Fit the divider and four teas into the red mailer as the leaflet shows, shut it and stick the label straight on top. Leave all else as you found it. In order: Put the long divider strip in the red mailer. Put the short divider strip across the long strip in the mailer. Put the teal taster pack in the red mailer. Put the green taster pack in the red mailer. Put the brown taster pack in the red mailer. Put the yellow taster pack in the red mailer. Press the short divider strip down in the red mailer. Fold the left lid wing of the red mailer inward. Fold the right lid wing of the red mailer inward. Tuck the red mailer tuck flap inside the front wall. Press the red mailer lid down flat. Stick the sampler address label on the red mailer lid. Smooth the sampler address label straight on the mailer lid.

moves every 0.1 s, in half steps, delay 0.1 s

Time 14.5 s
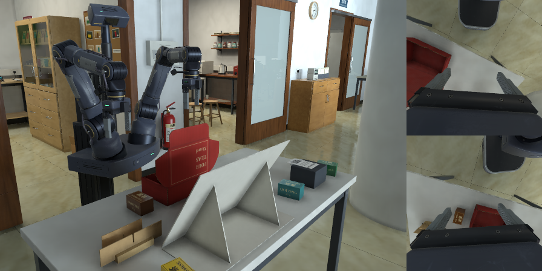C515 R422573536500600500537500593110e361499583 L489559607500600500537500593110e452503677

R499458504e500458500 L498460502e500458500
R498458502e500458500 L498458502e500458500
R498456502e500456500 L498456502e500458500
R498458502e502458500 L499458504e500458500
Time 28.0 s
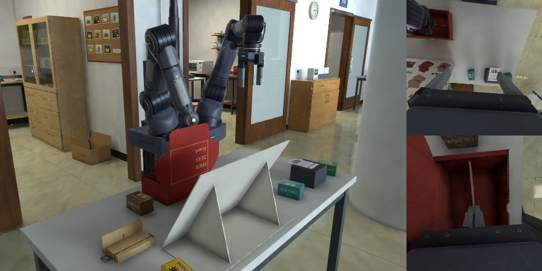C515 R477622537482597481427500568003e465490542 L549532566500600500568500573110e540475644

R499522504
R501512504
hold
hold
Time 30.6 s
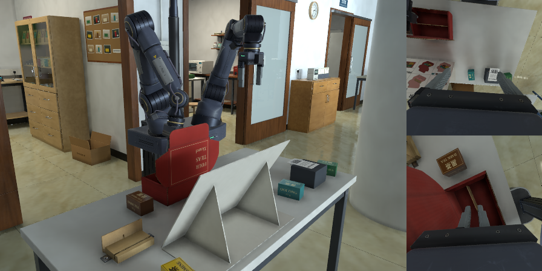C515 R467596531485598484464510593017e436474566 L549532566500600500568500573110e540475644

R447442452493572485500
R448448446496572487500
R451456435496574487500
R455466426496574487500
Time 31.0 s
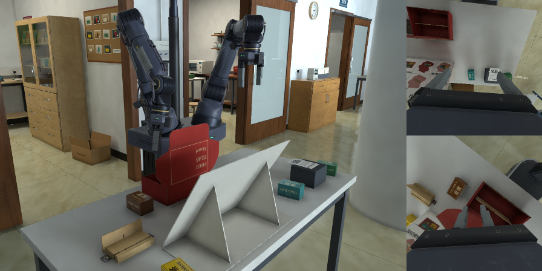C515 R456584520488598487519515597029e430472573 L549532566500600500568500573110e540475644

R461476421496574488500
R466488420496574488500
R472500417496572490500
R476512415498572490500
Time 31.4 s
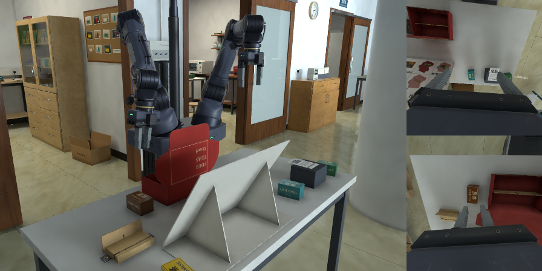C515 R449580504491599490564513575029e432473568 L549532566500600500568500573110e540475644

R482522416498574490500
R486530419498574490500
R489538421499572492500
R491544422499572492500
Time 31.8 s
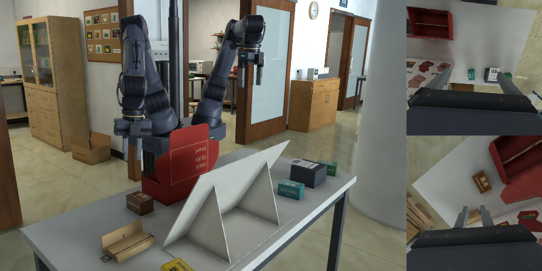C515 R444586483495600495597507523029e440483548 L549532566500600500568500573110e540475644

R496550426499574492500
R498554429501574494500
R501558431501574494500
R502558437501570496500
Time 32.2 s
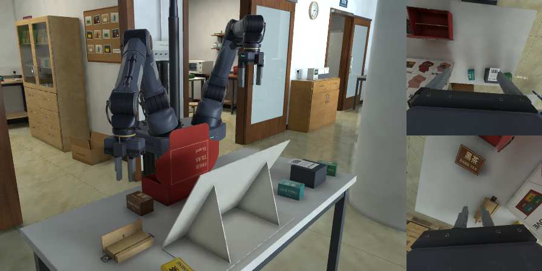C515 R443597466497600498595502468029e446498532 L549532566500600500568500573110e540475644

R503550447501560496500
R502538463499544496500
R501520480500526498500
R501506494
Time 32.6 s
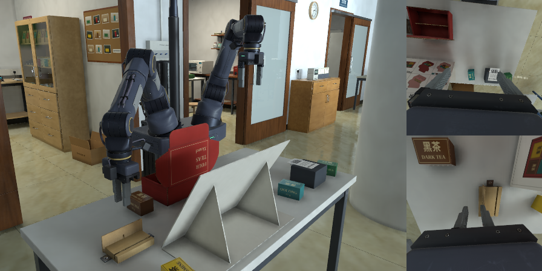C515 R444608456500600500575500433029e448511524 L549532566500600500568500573110e540475644

hold
hold
hold
hold
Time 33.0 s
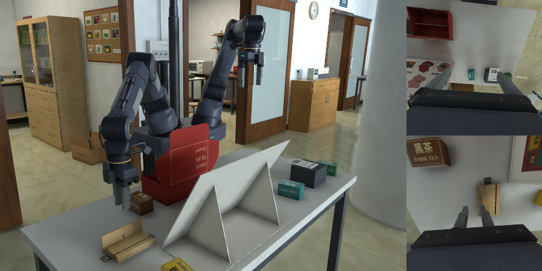C515 R444608455500600500573500432029e449511524 L549532566500600500568500573110e540475644

hold
hold
hold
R499496504
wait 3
R511514494
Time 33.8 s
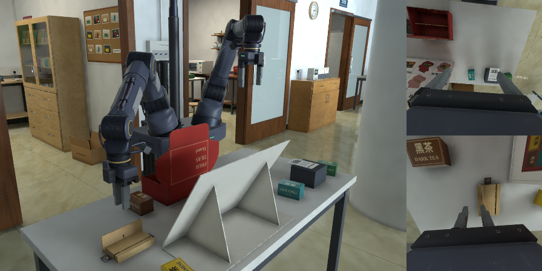C515 R444608455500600500573500432029e448511524 L549532566500600500568500573110e540475644

R522530484
R523538482498502500500
R518540487
R511540494
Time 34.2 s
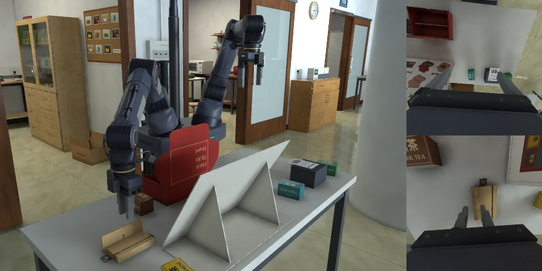C515 R448615452500600500573500431029e450517521 L549532566500600500568500573110e540475644

R504538499
R502534500
R500528502
R499516504
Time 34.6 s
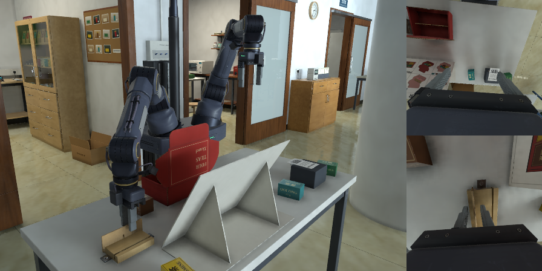C515 R449623451500600500572500431029e451523519 L549532566500600500568500573110e540475644

hold
hold
R500496502500500500472
hold
hold
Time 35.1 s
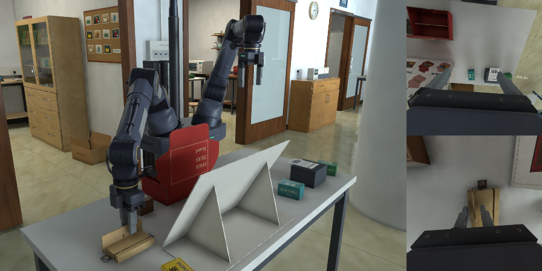C515 R449625451500600499573500431029e451524518 L549532566500600500568500573110e540475644

hold
hold
hold
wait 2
R498474502
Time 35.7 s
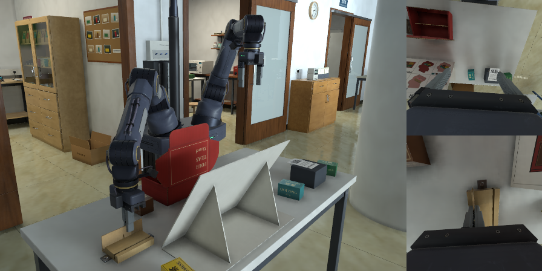C515 R449625451500600500573500431002e451524518 L549532566500600500568500573110e540475644

R496450503
R497430505
R500424512502496500500
R505426542502482500500
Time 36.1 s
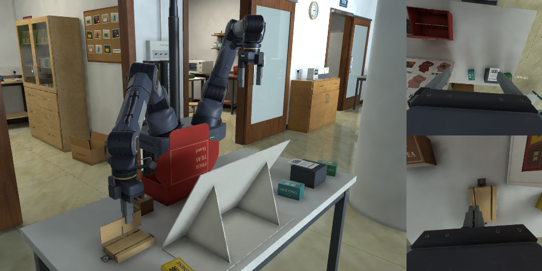C515 R448614451500600499573500431002e451516521 L549532566500600500568500573110e540475644

R509436578502468500500
R511446604500458500500
R509460616502456500500
R504468623502452500500
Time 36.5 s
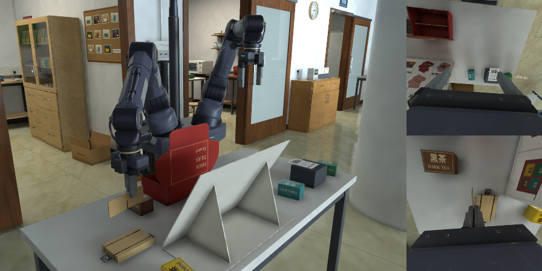C515 R450601468500600500588500452002e448495535 L549532566500600500568500573110e540475644

R498476620502450500500
R492482625502448500500
R491488625502448500500
R492494625502448500500
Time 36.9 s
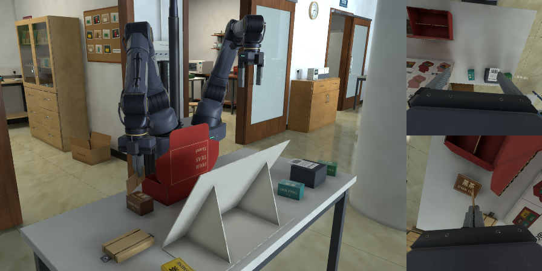C515 R449597494500600501599500487002e440481551 L549532566500600500568500573110e540475644

R500498622502448500500
R513504624500444500500
R530510617500444500500
R550520603500446500500
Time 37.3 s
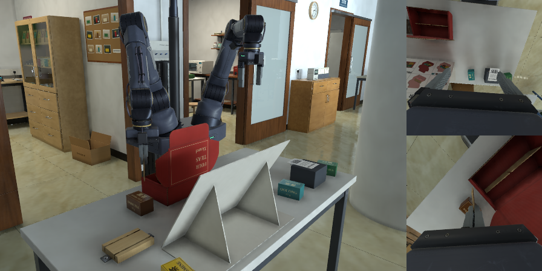C515 R451597520500600500596500528002e435474564 L549532566500600500568500573110e540475644

R566526590500446500500
R577530574500448500500
R576528556500456498500
R561522538500466498500
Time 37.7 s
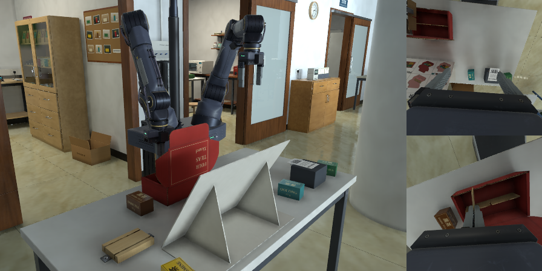C515 R465603538500600500578500563002e440475561 L549532566500600500568500573110e540475644

R542514523500476500500
R520506513500488500500
hold
hold
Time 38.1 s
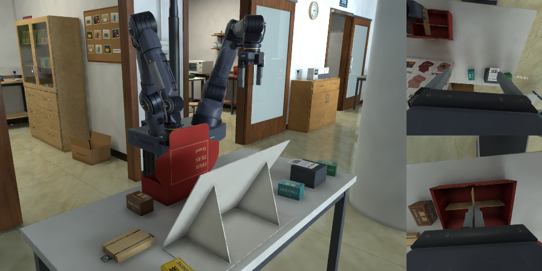C515 R473606542500600500568500573002e445476559 L549532566500600500568500573110e540475644

hold
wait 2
R500500502
hold
hold
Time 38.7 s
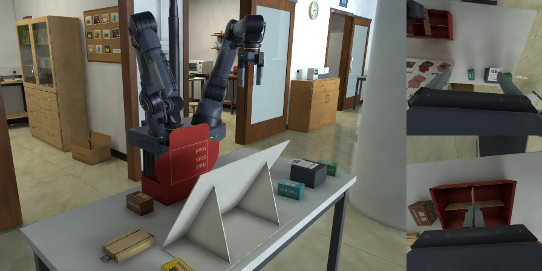C515 R473606542500600500568500573002e445476559 L549532566500600500568500573110e540475644

hold
hold
R501510496
R503522493
R501524496e520516472
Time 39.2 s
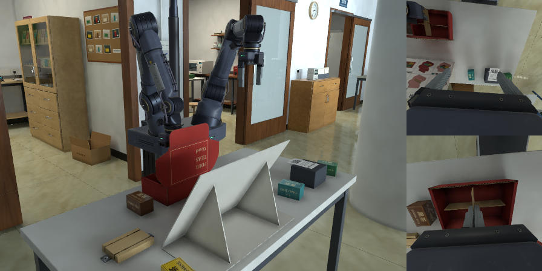C515 R473609541500600500568500573002e448478556 L549532566500600500568500573110e540475644

R500516500e511512482
R498508502
hold
hold
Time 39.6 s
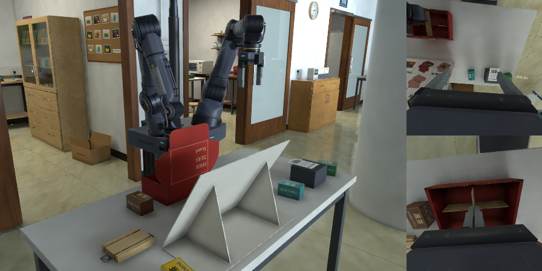C515 R473611541500600500568500573002e449479554 L549532566500600500568500573110e540475644

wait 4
R500500502
hold
hold
hold
R500504502
R500512502
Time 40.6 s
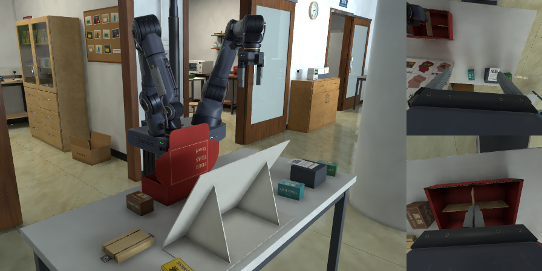C515 R473612541500600500568500573002e449479553 L549532566500600500568500573110e540475644

R500516502
R500518502
hold
hold
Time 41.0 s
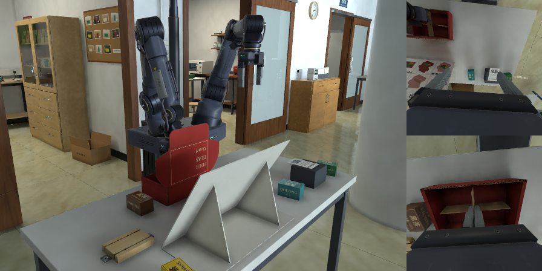C515 R473615541500600500568500573002e453481551 L549532566500600500568500573110e540475644

hold
hold
R500512502
R500524502
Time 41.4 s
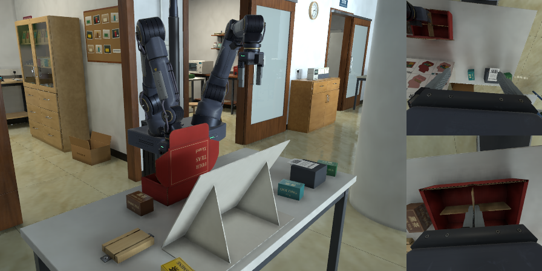C515 R473615541500600500568500573002e453481550 L549532566500600500568500573110e540475644

R500526502
R498520502
R498510502
R498508502
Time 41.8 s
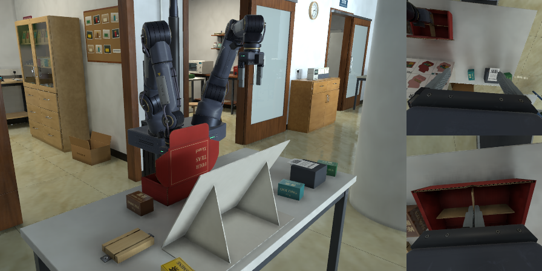C515 R473620541501600500568500573002e459484547 L549532566500600500568500573110e540475644

hold
hold
R498508502500500502500
R498506502
